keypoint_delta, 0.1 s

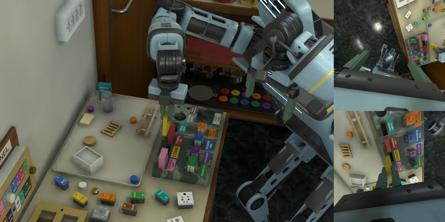R 30 1076 1251, -1 100 0, 97 1 -26, 12. L 276 821 1012, -1 100 0, -68 -1 73, 110. Base. Camera 1255, 2 64 76, 100 -3 0

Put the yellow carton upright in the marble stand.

R504534491506500497498500501 L500500500
